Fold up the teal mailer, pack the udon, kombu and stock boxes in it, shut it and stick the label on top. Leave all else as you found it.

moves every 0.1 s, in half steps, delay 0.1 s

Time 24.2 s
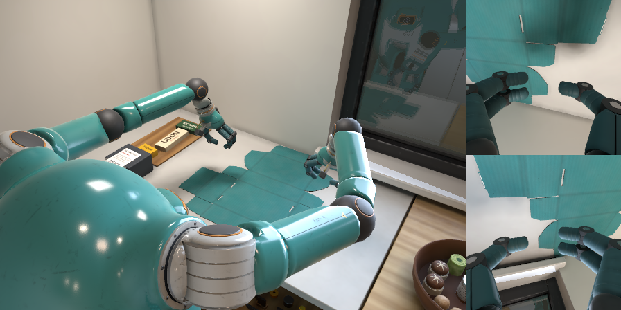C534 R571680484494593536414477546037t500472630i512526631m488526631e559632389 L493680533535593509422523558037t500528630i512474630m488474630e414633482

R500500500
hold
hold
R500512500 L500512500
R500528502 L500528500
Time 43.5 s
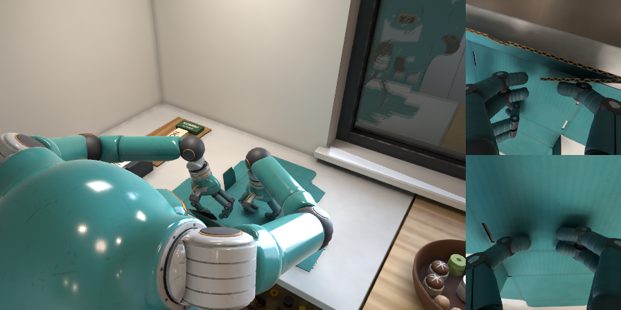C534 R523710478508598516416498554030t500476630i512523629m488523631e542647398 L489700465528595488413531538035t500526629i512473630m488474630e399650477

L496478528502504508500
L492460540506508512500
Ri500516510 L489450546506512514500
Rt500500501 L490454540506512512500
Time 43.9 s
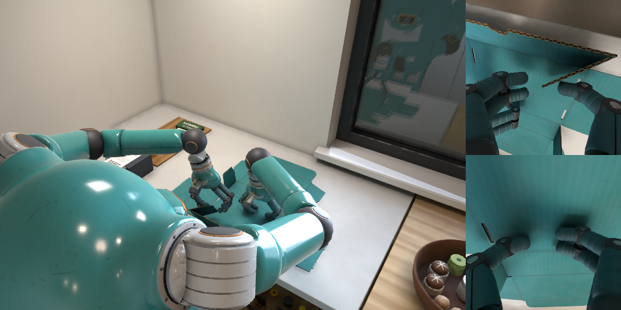C534 R523710478508598516416498554031t500475629i512522629m488523631e542647398 L488695470523597489413525543036t500527629i512473630m488474630e401645480

L492466530504508510500t500496500i500504500m500504500
Rt500501501 L500484528504504506500t500497499i500503499m500503499
Ri500517510 L512498536504504500500t500498500i500503500m500503500
L525506558504504498500t500498499i500503499m500503499
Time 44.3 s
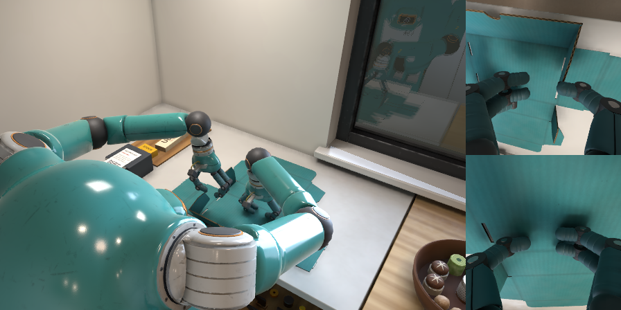C534 R523710478508598516416498554031t500475629i512523629m488523631e542647398 L486688477516598492415518549031t500525629i512476630m488476630e403638482

L535508582506504496500t500493497i500506498m500506498
L541510598508506494500t500501500i500501500m500501500
L543512603510506494500t500497500i500503500m500503500
L539520602508506494500t500503503i500498502m500497502
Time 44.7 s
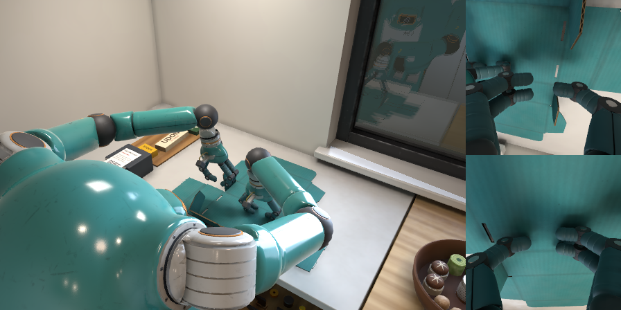C534 R523710478508598516416498554030t500476629i512523629m488523631e542647398 L493689493518598495417518553024t500521627i512480629m488480629e409636482

L533530592506504496500t500501501i500499501m500499501
L523540568504502496500t500501501
Rt500499500 L514546542504502498500
Ri500517510 L508542522
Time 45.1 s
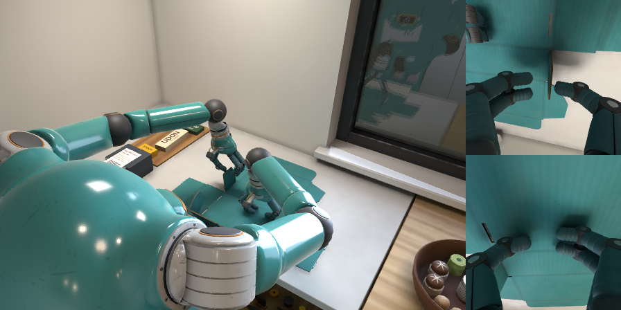C534 R523710478508598516416498554030t500476630i512523629m488523631e542647398 L500694512521598499420518556026t500523629i512479630m488479630e421635480

L504530508
L502518504
hold
hold
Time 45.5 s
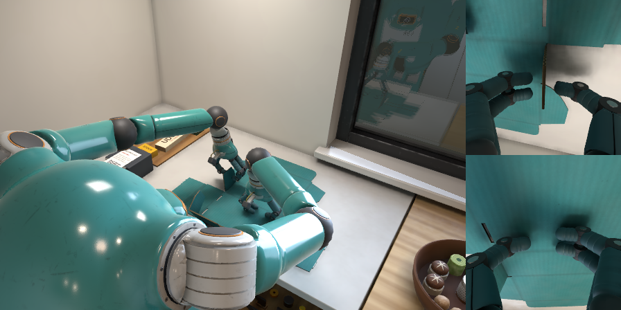C534 R523710478508598516416498554031t500476629i512523629m488523631e542647398 L501700514522598500420518557026t500522629i512479630m488479630e424637478

Rt500500501
L500502502
L502500502
L504498504
Ri500518510 Lt500495500i500504500m500504500
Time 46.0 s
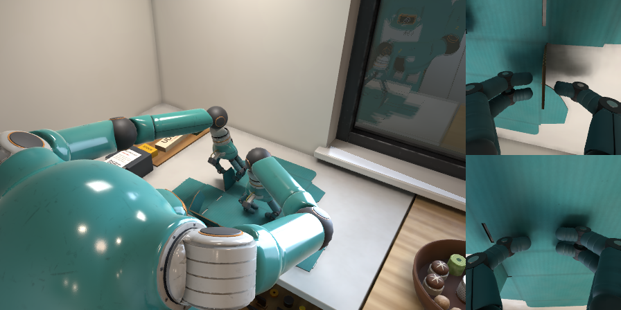C534 R523710478508598516416498554030t500476629i512523629m488523631e542647398 L501700514522598500420518557026t500522629i512479630m488479630e424637478

Rt500499501 Lt500494500i500505500m500505500
L502502502
Lt500497500i500505500m500505500
Lt500498500i500505500m500505500
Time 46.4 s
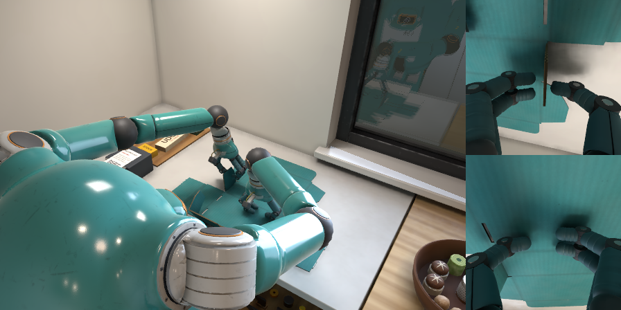C534 R523710478508598516416498554030t500476629i512523629m488523631e542647398 L501699515522598500420518557017t500517629i512483630m488483630e424636478

Lt500497500i500505500m500505500
Lt500497500i500505500m500505500
Lt500496500i500505500m500505500
Lt500496500i500505500m500505500
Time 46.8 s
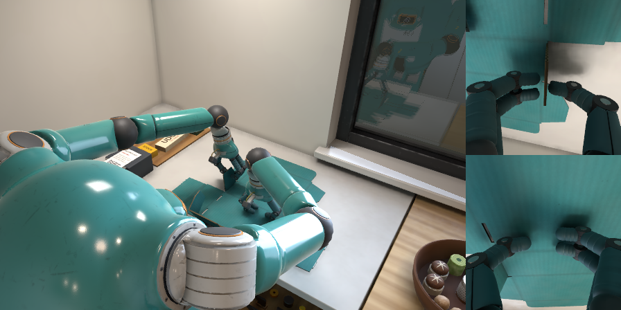C534 R523710478508598516416498554030t500476629i512523629m488523631e542647398 L501699515522598500420518557008t500514630i512489630m488489630e424636478

Lt500496500i500505500m500505500
Lt500496500i500504500m500504500
Lt500498498i500501499m500501499
Lt500494494i500505496m500505496
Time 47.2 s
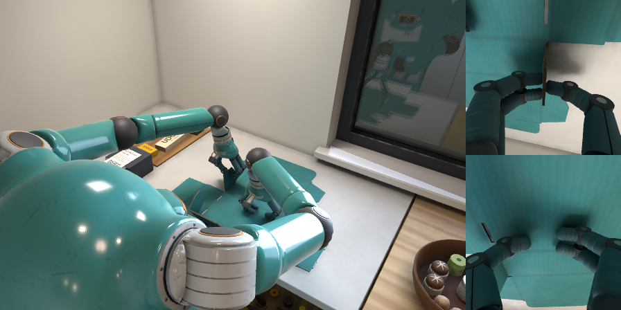C534 R523710478508598516416498554030t500476629i512523629m488523631e542647398 L501699515522598500420518557000t500510630i512493631m488494631e424636478

Lt500489492i500509494m500509494
L500502502t500488492i500510494m500509494
Ri500519510 L496496494502498506500t500488492i500511494m500510494
L492488486506498510500m500510495
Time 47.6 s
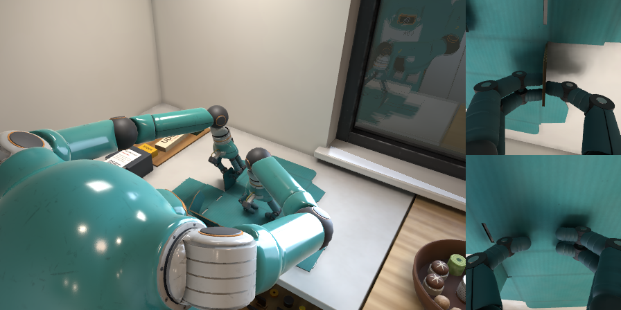C534 R523710478508598516416498554030t500476629i512523629m488523631e542647398 L501699515522598500420518557000t500509629i512494630m488494629e424636478

L484484474508498512500t500488492
L476482466508498512500e470490514
Rt500498501 L476486458504496508500e466492514
L479492452500496504500
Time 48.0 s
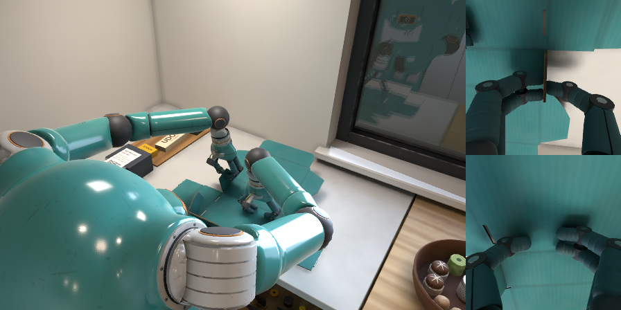C534 R523710478507599515415498553031t500476629i512524629m488523631e542647398 L497696509514599507418507556000t500510630i512494631m488495629e420635480

L483502448496494500500
L481514448496492500500
Ri500517510 L479528450496492500500
L481536452496494500500t500487491i500511491m500508496
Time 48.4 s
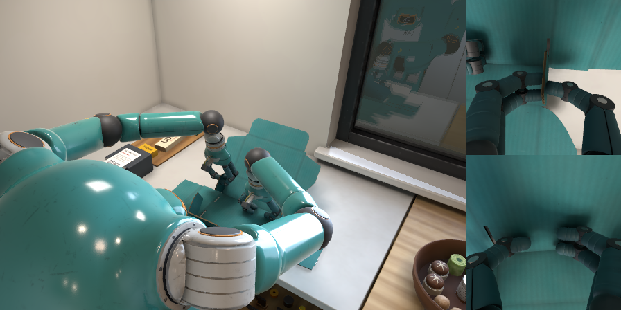C534 R523710478507599516415498553031t500476629i512524629m488523631e542647398 L493695500514599508415507551000t500510629i512494631m488495629e413636481

L484540462
L490536474494498502500
L498526486t500488494i500514489
L502518494
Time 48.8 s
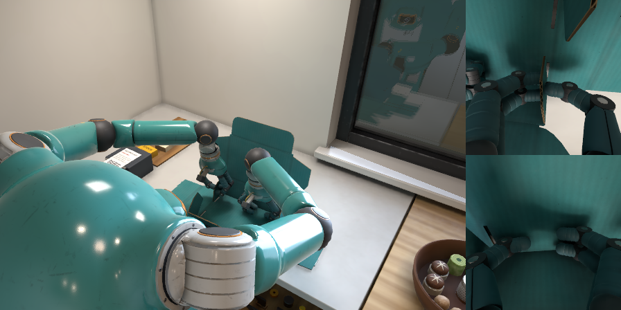C534 R523710478507598516415498553031t500476629i512524629m488523631e542647398 L489699494513599508413508549000t500509627i512493632m488494629e408640481

hold
Ri500516510 Lt500489495
hold
L502518496
L502520494
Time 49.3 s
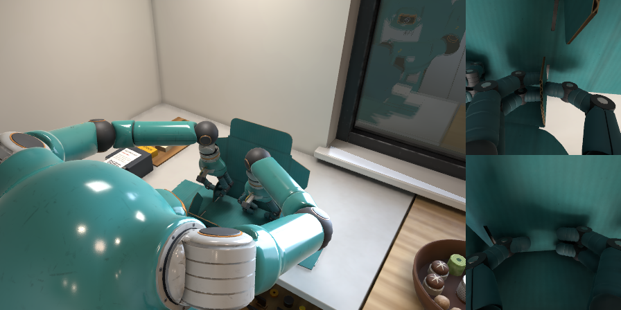C534 R523710478507599516415498553031t500476629i512524629m488523631e542647398 L489700493513599508413508548000t500509627i512493632m488494629e408640481

L502520494t500489496i500515488m500509497
L502520494
hold
Ri500515510
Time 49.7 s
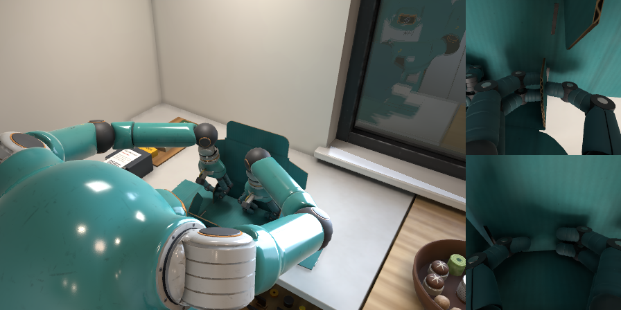C534 R523710478507598516415498553031t500476629i512524629m488523631e542647398 L489701492513599508413508548000t500510627i512493632m488494629e407641481

L504514498498502500500
Li500515487
hold
L504514500
hold
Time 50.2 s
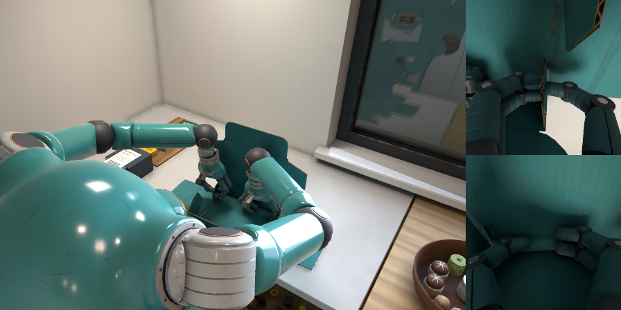C534 R523710478507598516415498553031t500475629i512524629m488523631e542647398 L489701492513599508413508548000t500510628i512493631m488495629e407641481

hold
R502500496t500495501i500518509m500503500 L504514500
R500492488i500519509 L504516500
R490464480t500498500i500517506
R486432472500502498500
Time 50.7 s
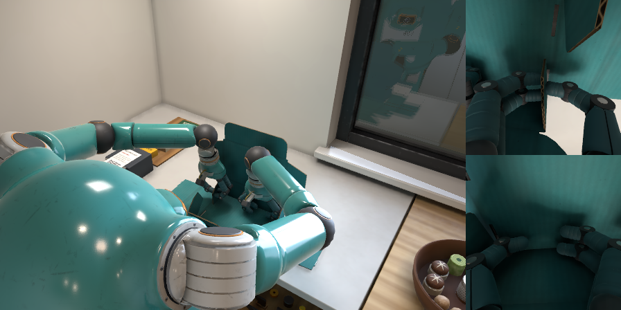C534 R523708476508599515416499554040t500472630i512532635m488525631e544647398 L489702492513599508413508548000t500510628i512493631m488495629e407641481

R492416464500508504500t500501499i500494496 L502512498
R503430452500518512500i500488494
R523454440500530520500i500487494 L502518496
R537474432500540526500i500492496
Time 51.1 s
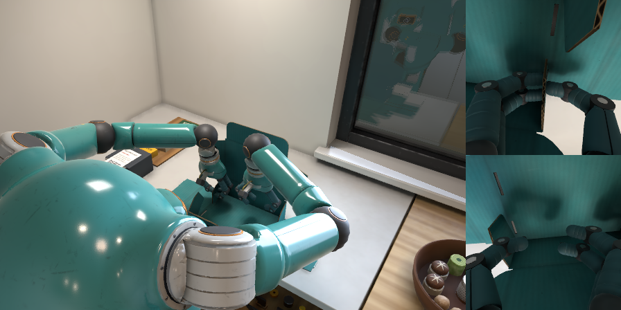C534 R521692469506599516420496559041t500472629i512534634m488526631e551643393 L489702493513599508413508549000t500510628i512495630m488495629e407641481

R537488424502546528500 L502518496
R529496422506550524500 L502518498
R513502418510552518500 L500518498
R497506414512554512500 L500518498
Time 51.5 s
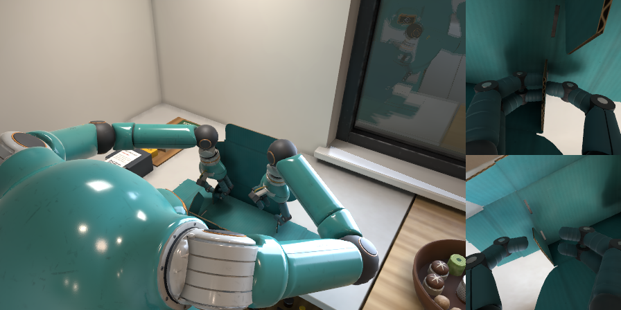C534 R528687453493598519446480581037t500472629i512527631m488526631e561648374 L489702492514599508413508549000t500510628i512495630m488495629e407641480

R489510414514554508500
R485512420516550506500 L500518498
R487516438514540506500
R492522458512528504500
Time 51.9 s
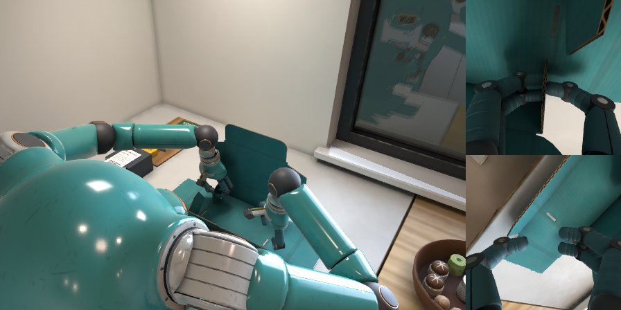C534 R527688434497594533482467593037t500472629i512527631m488526631e563655353 L489702492514599508413508549000t500510628i512495629m488495629e408641480

R500536484510514502500
R506548508508502502500 Lt500489496i500514488m500508497
R516546530506494502500
R523536544504488502500
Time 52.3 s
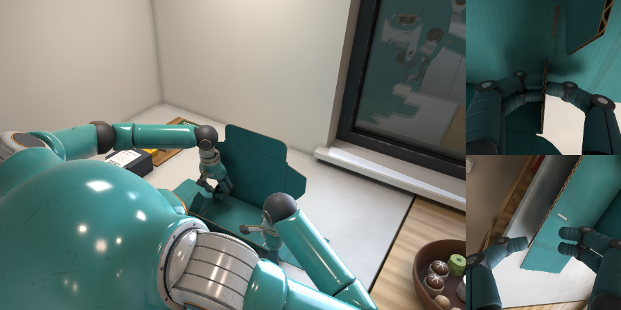C534 R526695430499591541495459591037t500472629i512527631m488526631e561660342 L489702492514599508413508549000t500510628i512495629m488495629e408641480

R519516552504482500500
R509498554502474500500
R495488550502466502500
R483484546502462502500
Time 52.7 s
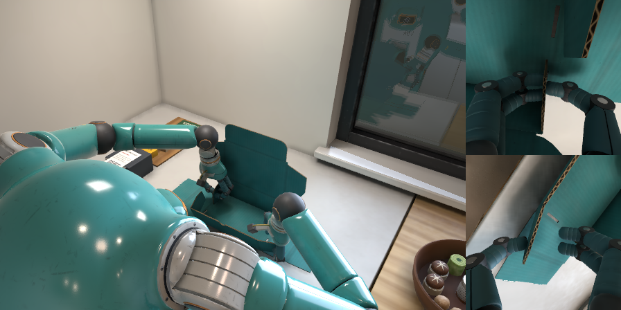C534 R530698440493590543483457588038t500472629i512527631m488526631e561659347 L490702492514599508413508549000t500510628i512495629m488495629e408641480

R474488536502462502500t500501500
R468494530500462500500t500502500
R464500522496462498500 L500518498
R460504516492462496500
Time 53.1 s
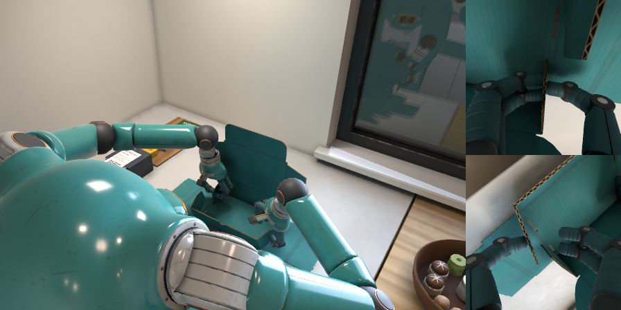C534 R524696448481590540459456580038t500472630i512527631m488526631e562656356 L489702492514599508413508549000t500510628i512495629m488495629e408641480

R456510509490464494500
R452514505488466492500
R454518499488472492500t500501500
R460518494490480492500
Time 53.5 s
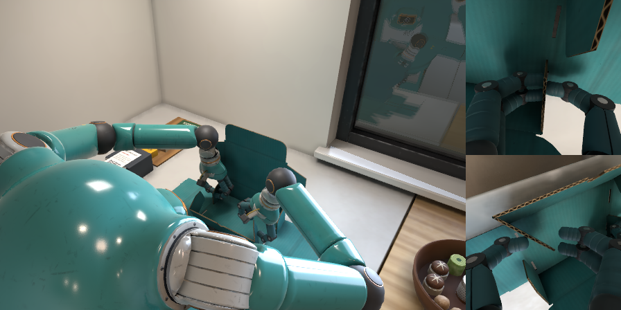C534 R516697450476592530439462569037t500473629i512527631m488526631e560654367 L490702492514599508413508549000t500510629i512495629m488495629e408641480

R474514494492488492500
R490506500
R506494504496496496500
R522482508494494494500
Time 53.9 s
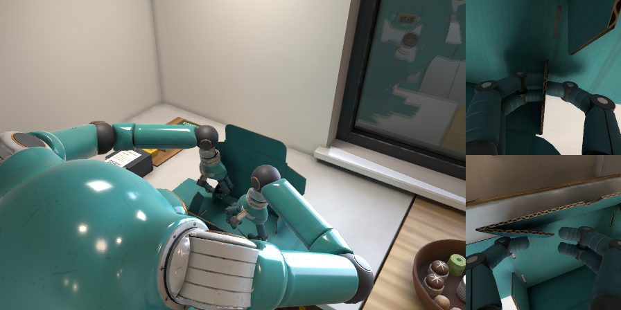C534 R508700449478595520428470563036t500473629i512527631m488526631e557654372 L490703492514599508413508549000t500510629i512495629m488495629e408641480

R538466510492492490500t500499500
R546458509490490488500 Li500513490
R540462506490490490500
R530472502492492492500t500496500i500504500m500504500
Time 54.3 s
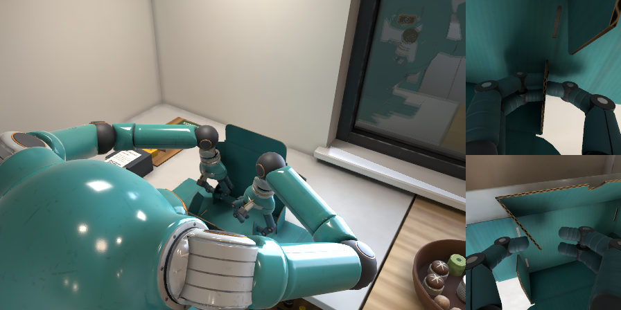C534 R514694450483597515424477560036t500473629i512527631m488526631e559648377 L490703492514599508413508549000t500510629i512495629m488495629e408641480

R524484500494502500500t500491505i500508506m500509506
R522494498494512510500t500489508
R532498494492526520500t500492507i500507506m500507506
R544496489490536528500t500496504i500505504m500505504
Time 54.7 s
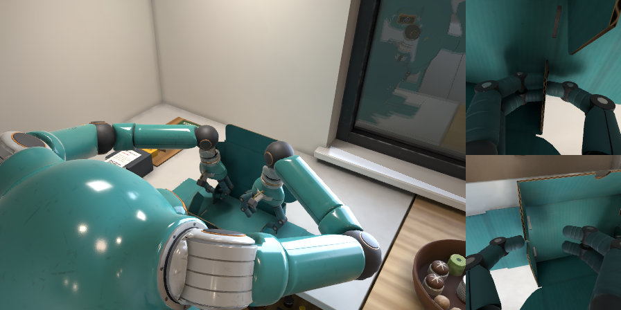C534 R521689450483598508423482561052t500465634i512533635m488534635e561644377 L490703492514599508413508549000t500510629i512495629m488495629e408641480

R554496487488544534500t500497502
R554494487486546534500
R554494487486544534500t500500499
R552496487486544536500t500501499
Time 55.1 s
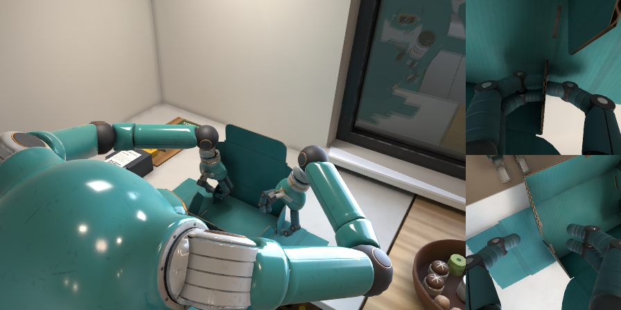C534 R530688447466594508447473580062t500460639i512538639m488539639e564646369 L490703492514599508413508549000t500510629i512495629m488495629e408641480

R546502491486546536500
R534508498486546534500t500498503i500504505m500504505
R520514502486546534500t500488507i500508506m500507506
R510518506488546534500t500486507i500513506m500513506
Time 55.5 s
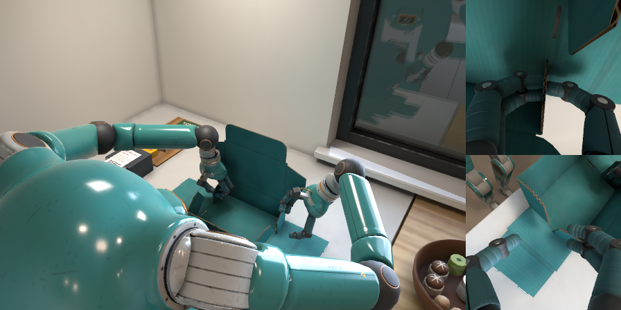C534 R540687445444581516489474596063t500460639i512540641m488540641e565649362 L490703492514599508413508549000t500510629i512495629m488495629e408641480

R506520510488544534500i500510503
R506522510486544536500
R506522510486544534500
R504518508488540530500m500501500
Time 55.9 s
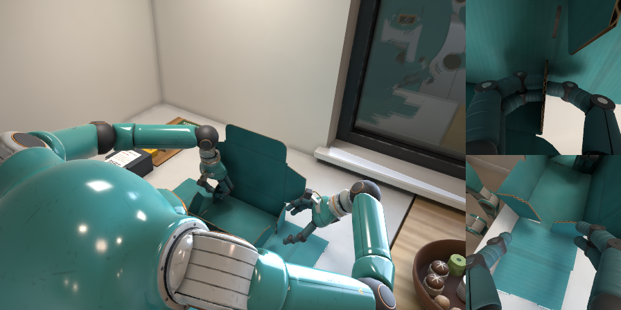C534 R542691447432566530528486595090t500446646i512552646m488553646e562655357 L490703492514599508413508549000t500510629i512495629m488495629e408641480

R502514506492530524500
R502510506494520516500
R502506504
R500504502500504502500
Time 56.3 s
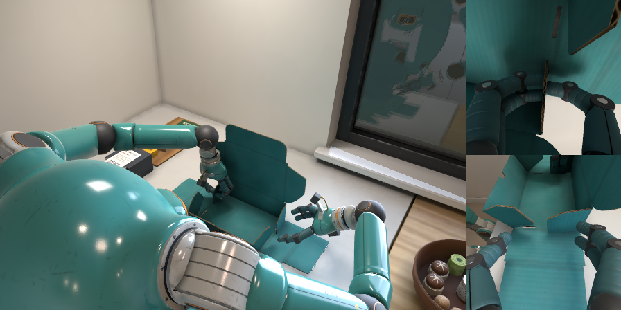C534 R543694448429556542551499586090t500446646i512553646m488553647e560660353 L490703492514599508413508549000t500510629i512495629m488495629e408641480

R500502500
hold
Rt500499500i500501500
Rt500492500i500508500m500508500
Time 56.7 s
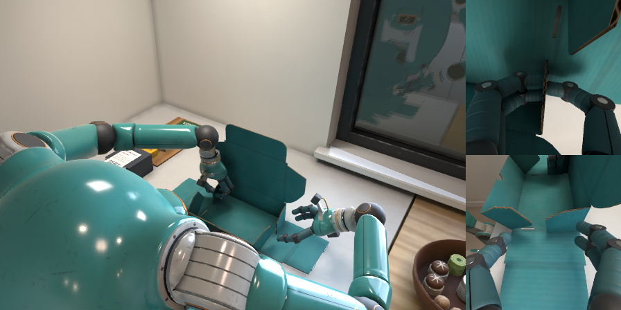C534 R543694448429555544552500585090t500446646i512553646m488553647e560661352 L490703492514599508413508549000t500510629i512495629m488495629e408641480

Rt500479496i500525496m500525496
Rt500462486i500535490m500537489
Rt500463482i500539483m500536485
Rm500524486
